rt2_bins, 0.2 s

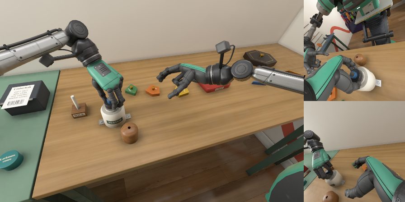R 475 -191 972, -2 82 -57, 100 1 -1, 78, tips 15 0 124, 24 93 126, 7 93 125, -10 40 66, -22 39 59. L 495 2 924, -1 -1 -100, 79 62 -1, 37, tips 15 -21 124, 24 -72 125, 6 -74 125, -10 -41 57, -21 -41 52. Base. Head -17 39. Camera 141 -26 1284, 65 -23 -73, -29 -96 4

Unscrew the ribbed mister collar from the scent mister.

0 128 128 128 128 128 128 48 128 128 128 128 128 128 128 128 128 128 128 128 128 128 128 128 128 128 128 128 194 197 128 128 128 128 128 128 128 128 128 128 128 128 128 127 127 128 128 128 128 128
